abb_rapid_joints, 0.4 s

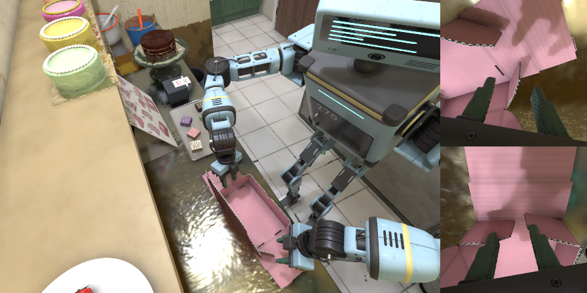R joints 112 32 -94 96 88 -73 -37, 530 -105 890, 6 19 -98, -98 -16 -9, 40. L joints 131 46 -121 104 94 -44 11, 553 192 909, 27 -32 -91, 71 71 -4, 48. Torso joints 418. Base. Camera 773 259 1682, -31 -52 -79, -82 57 -6
T_ROB_R: MoveAbsJ [111.5,32.2,-94.4,95.6,87.8,-72.8,-36.6], vmax, fine, tool0;
T_ROB_R: g_MoveTo 39.8;
T_ROB_L: MoveAbsJ [131.3,45.9,-120.8,103.9,94.4,-44.4,10.6], vmax, fine, tool0;
T_ROB_L: g_MoveTo 48.2;
Set_torso [418.2];
Set_base [0.0,0.0,0.0];

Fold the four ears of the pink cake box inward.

T_ROB_R: MoveAbsJ [110.8,31.7,-94.8,94.6,87.6,-72.6,-36.8], vmax, fine, tool0;
T_ROB_R: g_MoveTo 41.1;
T_ROB_L: MoveAbsJ [128.9,46.3,-117.2,98.9,104.7,-53.9,-30.1], vmax, fine, tool0;
T_ROB_L: g_MoveTo 105.2;
Set_base [-0.1,0.0,0.0];
